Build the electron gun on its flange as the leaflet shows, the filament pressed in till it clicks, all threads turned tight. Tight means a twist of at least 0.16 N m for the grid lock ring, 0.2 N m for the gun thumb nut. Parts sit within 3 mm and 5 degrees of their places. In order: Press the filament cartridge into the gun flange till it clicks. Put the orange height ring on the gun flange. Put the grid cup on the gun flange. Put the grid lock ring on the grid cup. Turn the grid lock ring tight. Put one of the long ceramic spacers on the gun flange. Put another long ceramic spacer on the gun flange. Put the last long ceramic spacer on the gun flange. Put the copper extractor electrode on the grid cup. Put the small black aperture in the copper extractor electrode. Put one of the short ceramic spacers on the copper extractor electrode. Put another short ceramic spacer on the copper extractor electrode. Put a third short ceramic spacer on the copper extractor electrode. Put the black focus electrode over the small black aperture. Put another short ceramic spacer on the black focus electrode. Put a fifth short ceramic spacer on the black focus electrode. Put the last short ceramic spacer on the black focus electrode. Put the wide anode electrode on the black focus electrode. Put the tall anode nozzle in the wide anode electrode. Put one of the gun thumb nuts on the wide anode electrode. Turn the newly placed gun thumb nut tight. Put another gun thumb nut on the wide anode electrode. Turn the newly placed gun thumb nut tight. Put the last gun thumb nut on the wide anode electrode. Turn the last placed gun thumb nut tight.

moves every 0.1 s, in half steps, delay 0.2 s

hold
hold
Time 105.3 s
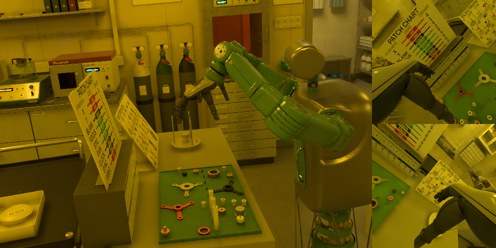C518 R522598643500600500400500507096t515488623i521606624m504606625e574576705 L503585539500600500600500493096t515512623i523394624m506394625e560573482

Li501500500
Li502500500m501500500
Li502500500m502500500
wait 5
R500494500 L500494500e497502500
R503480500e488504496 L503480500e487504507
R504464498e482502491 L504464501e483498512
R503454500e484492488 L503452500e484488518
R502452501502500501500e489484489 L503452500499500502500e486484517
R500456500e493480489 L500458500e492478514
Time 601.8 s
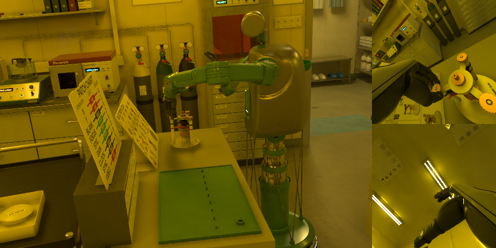C518 R519584798407463510536407496096t515488623i521606624m504606625e585605857 L472629694500600500532500405015t516468624i524438625m506438625e525570621

L502498504501554498500t501475490i498510496m499510495
L502498504501542498500t500476491m499510496
L502498504500538500500
L502498504498538499500e479502537
L502498504498538499500
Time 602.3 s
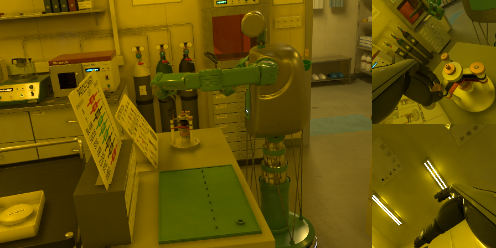C518 R519584798407463510536407496096t515488623i521606624m504606625e585605857 L472629694500600501477501403015t516468624i524438624m505439625e518575630

L502498504498538499500
L502498504498538499500
L502498504498538499500
L502498504500538497500
L502498504500536497500e485500544
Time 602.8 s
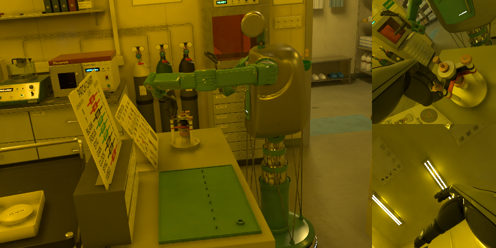C518 R519584798407463510536407496096t515488623i521606624m504606625e585605857 L471629694500600500446500416015t517468624i524437624m505439625e514576639

L503498502500536500500
L500500500500498500500t498477491
hold
hold
hold
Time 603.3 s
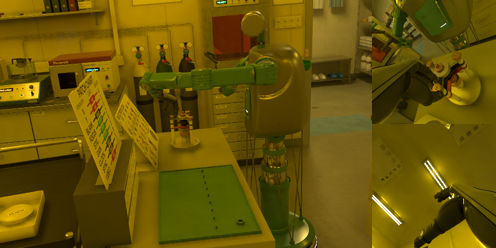C518 R519584798407463510536407496096t515488623i521606624m504606625e585605857 L471629694500600501433501426015t516467623i524437624m505438625e512576643

hold
L502500501500514500500
L500500503500530500500
L500500503498536499500t498477490i498512496m501511495
L502500501498532499500
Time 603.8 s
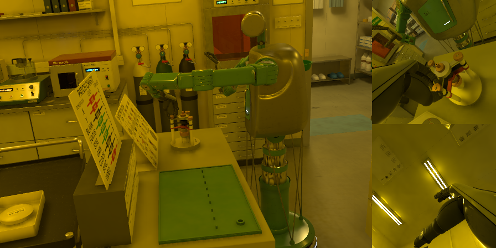C518 R519584798407463510536407496096t515488623i521606624m504606625e585605857 L471629694500600501428501430015t516467623i524437624m505438625e511577646

L502500501498520499500
hold
Lt498475490i498513496
L502498501500502500500
hold
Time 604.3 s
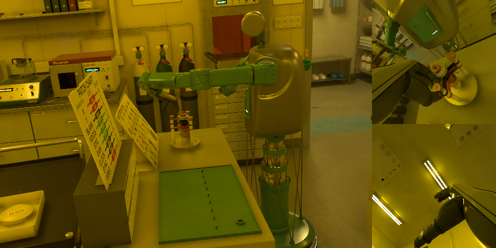C518 R519584798407463510536407496096t515488623i521606624m504606625e585605857 L471629695500600501417501444015t516467623i524437624m507438625e510577652

Li497512496
L503500500500500500500t498481493i498509497m500508496
L503498500499492502500t499494498i499503499m500503499
L503496502497486500500t500501500i501500500m500499500
L503496502498482499500i500499500m500499500
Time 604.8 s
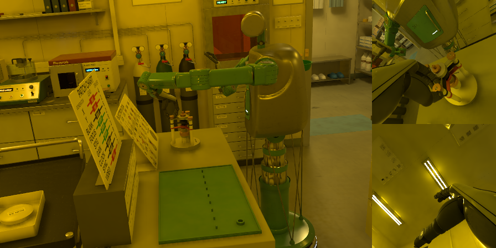C518 R519584798407463510536407496096t515488623i521606624m504606625e585605857 L471629695500600501417501444015t516468624i524437625m507438625e510577651

L502494501500482500500t500501500i500498500m500498500
L502494501500486500500t500500499i500497500m500497500
L500492500500486500500t500504499i500494500m500494500e504492485
L500494500500478500500t500504500e506492477
L500498500500466500500t500504500i500497500
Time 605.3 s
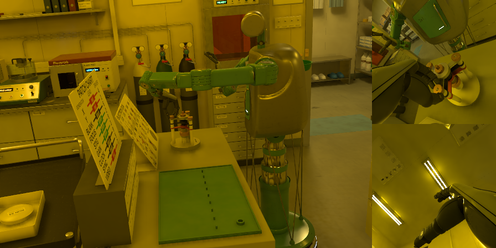C518 R519584798407463510536407496096t515488623i521606624m504606625e585605857 L472628695500600500426500433023t516472624i524434625m507435625e511576646

L500500497500444500500t500502501e521494440
L500500497500426500500i499500501m500499500
L501500498502416501500e539484421
L500500500502414501500
L500500500502416501500
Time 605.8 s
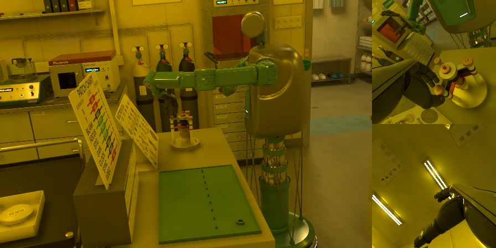C518 R519584798407463510536407496096t515488623i521606624m504606625e585605857 L472628695500600499466499406031t516476624i524430625m507430625e518574631

L500500500500416500500e537468453
L500500500500418500500
L500500500502422501500
L502502501502436501500
L503506500501452498500e508466503
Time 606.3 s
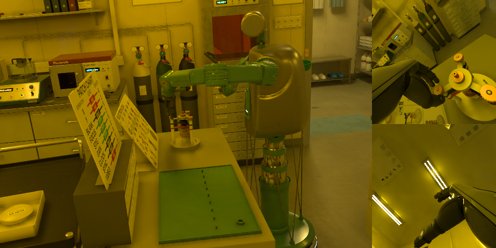C518 R519584798407463510536407496096t515488623i521606624m504606625e585605857 L472628695500600499541499409031t516476624i523430626m507430625e527565620

L502508501501472498500
L500504500
hold
hold
Lt500498500i500503500m500501500
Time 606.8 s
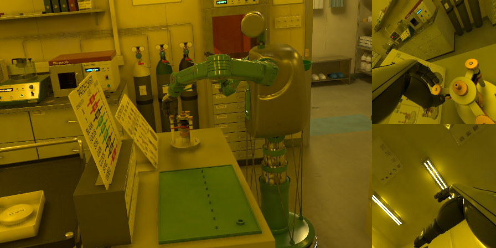C518 R519584798407463510536407496096t515488623i521606624m504606625e585605857 L472629695501600500566500425031t516476624i523430626m507430625e528561620

Lt500493500i500508500m500507500
Lt499489500i500506500m500511500
Lt499493500i500507499m500507500
Lt500500499i500502500m500501500
Lt501488496i499507498m499506497
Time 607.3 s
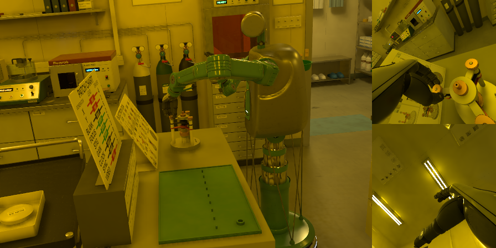C518 R519584798407463510536407496096t515488623i521606624m504606625e585605857 L472629695501600500566500425019t515471625i524438626m507436626e528561620

Lt503474490i498513496m499512494
L498500499499502502500t503473490i498513495m499513494
L498500499500512503500t503476491
L500498500502524501500
L500500500501528498500t502473489i498514495m500513494
L500500500500528500500t501476491i498512496m500511495
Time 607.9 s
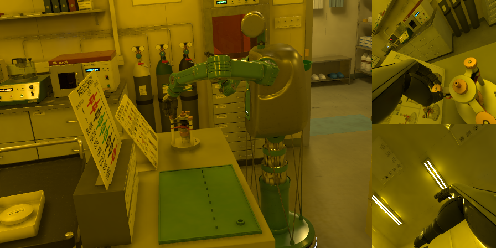C518 R519584798407463510536407496096t515488623i521606624m504606625e585605857 L472629695500600500559500419015t517469624i524439625m506438625e528562619

L500498500500528500500
L500498500500528500500t499475490i497513495m500512495
L499500502500528500500t499472488i497515494m500513494
L500500500500528500500t499469486i497516493m499515493
L500498500500528500500t498467485i497517493m499515493
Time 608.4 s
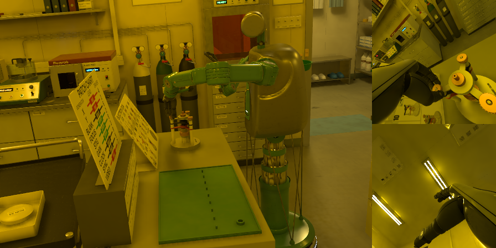C518 R519584798407463510536407496096t515488623i521606624m504606625e585605857 L472629695500600500536500407014t519468624i524440625m506439625e526568620

L500500500500528500500e491504511
L500500500500528500500t497468485
L499500502500528500500
L499500502500528500500
L500498500500528500500t495468485
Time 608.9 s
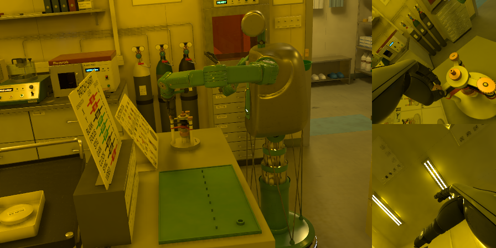C518 R519584798407463510536407496096t515488623i521606624m504606625e585604857 L472629695500600500509500400013t521467624i524440625m506439624e524570623

L500498500500528500500
L500500500500530500500
L499500502499530502500
L497500500499528502500
L497498500500528500500t493469486i497514495
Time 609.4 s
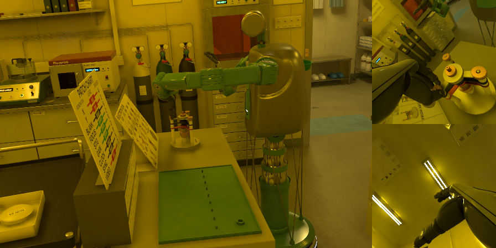C518 R519584798407463510536407496096t515488623i521606624m504606625e585605857 L472629695500600500486500401011t521467623i524442624m506439624e520573627

L496498502500528500500
L496500502499528502500t491470486i497513495
L496500502499528502500
L498500503498518499500t490472487i497512495
L498500503500508500500t489473487m500514493
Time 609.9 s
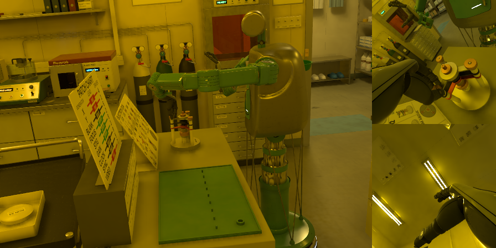C518 R519584798407463510536407496096t515488623i521606624m504606625e585604857 L472629694500600500460500408011t522466623i524442625m505439625e517575633

hold
Lt488473488i497511496
L499500502500500500500
Lt487473488
hold
hold
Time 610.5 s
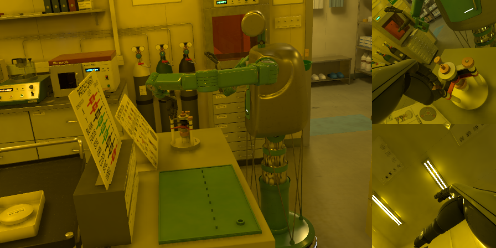C518 R519584798407463510536407496096t515488623i521606624m504606625e585605857 L473629694500600501458501409011t521466624i524442625m505439625e516576634

L496500502499494502500t489476489i498509496m501513494
L495500503497486500500t495490497i499504499m501505498
L493498502499482502500t501500500i500499500m499500500
L493496502499482502500t500501500i500499500m499499500
L493494502500484500500t500501500i500499500m499499500
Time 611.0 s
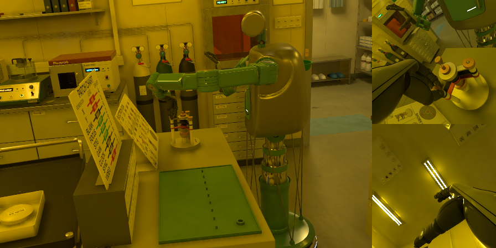C518 R519584798408463510536407496096t515488623i521606624m504606625e585604857 L473629694501600500464500407013t520468624i524442625m506438625e517575632

L496492502500484500500t499502500i500499500m500498500
L497494500500476500500t498504500i499496500m500496500
L498498499500464500500t496507499i499492499m501493500
L500500500499446502500t494507499i499490499m501496500e524482463
L500500500499432502500t496503500i500495500m501497500
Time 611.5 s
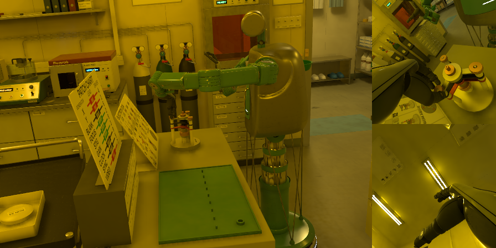C518 R519584798407463510536407496096t515488623i521606624m504606625e585604857 L472628695500600500482500402022t520473624i524437625m505434625e520574627

L501504498500438500500
L503508500503456500500
L502506501503476500500m501500500
L500502500500492500500e504488498
Le500490503
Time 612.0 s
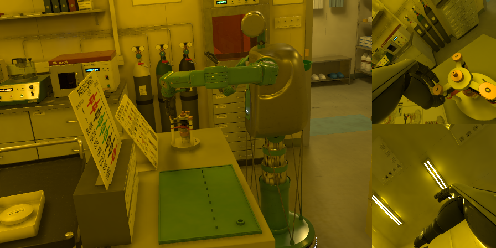C518 R519584798407463510536407496096t515488623i521606624m504606625e585605857 L472629695500600500530500405032t516477624i524430625m506430625e526570620

hold
L500502500
Lt500498500i500502500m500502500
Lt500492500i500508500m500508500
Lt500489500i500511500m500511500
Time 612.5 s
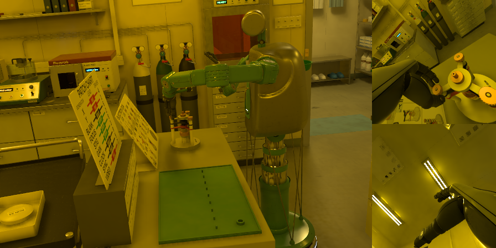C518 R519584798407463510536407496096t515488623i521606624m504606625e585604857 L472629695500600500532500405032t516477624i524430625m507430625e526569620

Lt500496499i500501499m500502499
L500502500t501486496i499505498m499505497
Lt502475490i498510496m499510495
L500500500t503471488i498514496m499513495
Lt504469486i498515495m499513494
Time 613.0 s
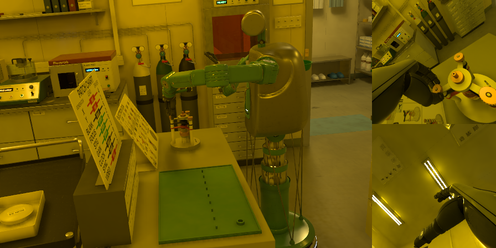C518 R519584798407463510536407496096t515488623i521606624m504606625e585604857 L472629695500600500532500405017t516469624i524437625m506437624e526569620

L499500502500502500500
L499498502500512500500t504468486i497516494m500515494
L499498502500524500500
L499500502500528500500
L500500503500528500500
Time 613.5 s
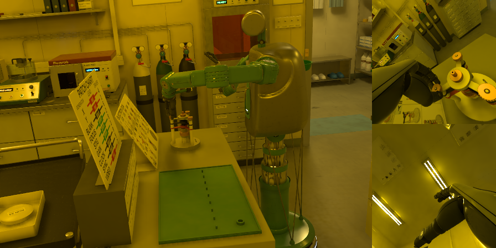C518 R519584798407463510536407496096t515488623i521606624m504606625e585604857 L472629694500600500523500403014t516468624i524438625m506439624e525570621

L502500501500528500500
L502500501500528500500
L503500502500530500500t499468486m500513494
L503500502500530500500
L504500501501528498500t496469485m500511494
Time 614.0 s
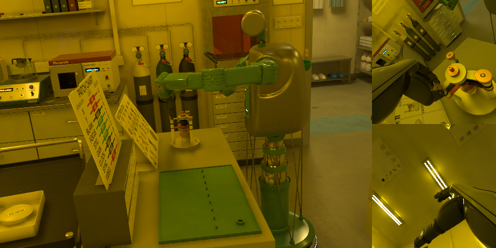C518 R518584798407463510536407496096t515488623i521606624m504606625e585604857 L471629694499600500498500400014t521467624i523437625m506440624e522574625

L504500501498528499500
L506500502498530499500t493469486
L506500502500530500500e487496523
L507500501500530500500t492469486i498518493m500510495
L507498501498530499500
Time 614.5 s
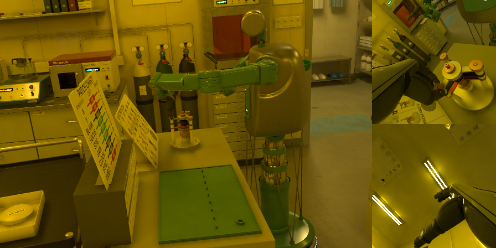C518 R518584798407464510536407496096t515488623i521606624m504606625e585604857 L471629695499600501471500404013t523467624i523437625m506441624e518575630

L507500501498524499500t491469485
L506500499500516500500
L506498499500512500500t490469485
L506500499498512499500
L506500499498512499500t489469486i497516494
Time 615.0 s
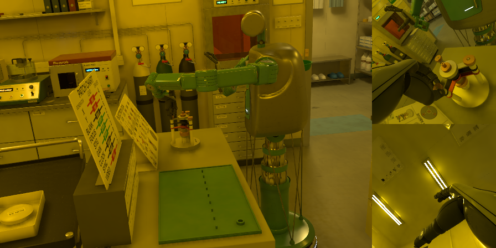C518 R518584798407463510536407496096t515488623i521606624m504606625e585604857 L471629695500600500456500410013t522467623i525438625m506440624e516576635

L502498501500510500500
L499500502500510500500t491470486i497514495m499515494
L496500505500510500500i497511496m499517493
L496500505500510500500
L496500505500510500500
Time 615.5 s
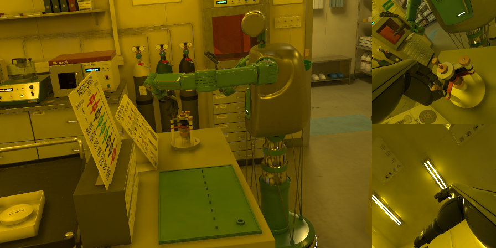C518 R519584798407463510536407496096t515488623i521606624m504606625e585604857 L472629694500600500449500414012t518466623i524441624m505437625e515576637

L496500505500510500500
L496500505499512502500
L496500505500518503500
L495500506502524501500t491471486m500517492
L495500506500530500500
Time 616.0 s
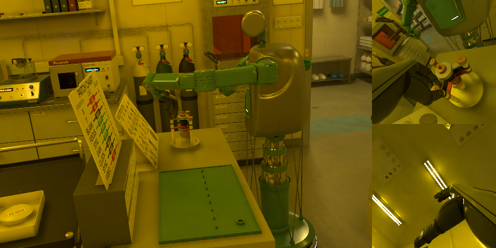C518 R519584798407463510536407496096t515488623i521606624m504606625e585604857 L472629694500600500440500420012t519466623i523441624m505437625e514577640

L495500506499530502500
L497500508499520502500t488472486m501518491
hold
hold
L499500502500500500500
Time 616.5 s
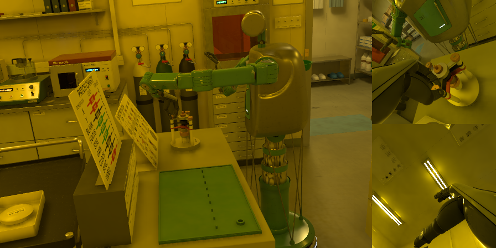C518 R519584798407463510536407496096t515488623i521606624m504606625e585604857 L472629694500600500427500432011t521465623i523441624m505438625e512577646

hold
hold
hold
L500500500500500500500
hold
Lt486472486i498510496m501517492
